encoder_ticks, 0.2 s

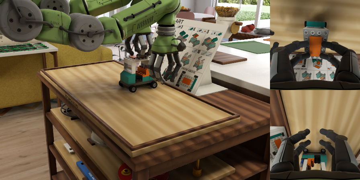R joints -2 15 48 47 125 142 -56, 592 -179 103, 0 0 -100, -100 -4 0, 26, tips 19 -21 147, 18 21 147, -18 20 146, -18 -21 147. L joints -22 29 44 36 125 141 58, 597 -10 144, 0 0 -100, -1 100 0, 29, tips 18 23 131, 18 -22 131, -18 -20 131, -18 21 131. Torso joints 765. Base. Camera -14 -950 404, 50 80 -34, 85 -53 1
2023,2218,2596,2584,3465,3664,1415,26,19,-21,147,18,21,147,-18,20,146,-18,-21,147,1797,2380,2546,2463,3474,3648,2712,29,18,23,131,18,-22,131,-18,-20,131,-18,21,131,765,0,0,2048

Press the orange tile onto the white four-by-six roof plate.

2023,2217,2597,2585,3464,3664,1415,26,19,-20,147,18,21,147,-18,20,146,-18,-21,147,1805,2369,2582,2454,3453,3676,2683,33,18,25,131,18,-23,131,-18,-22,131,-18,22,130,765,0,0,2048
